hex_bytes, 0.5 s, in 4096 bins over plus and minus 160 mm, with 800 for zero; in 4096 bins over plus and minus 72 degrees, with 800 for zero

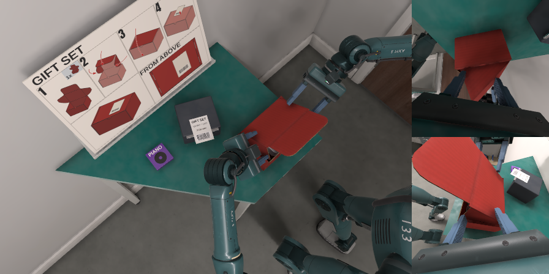R 265 918 406, -56 67 -50, -81 -31 49, 64. L 136 919 290, 54 67 50, -43 -30 85, 64. Base. Camera 1045, -1 94 33, 100 1 0

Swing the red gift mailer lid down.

7B18137567FB7FF8046C489282B6C77E68127A55AE800800800
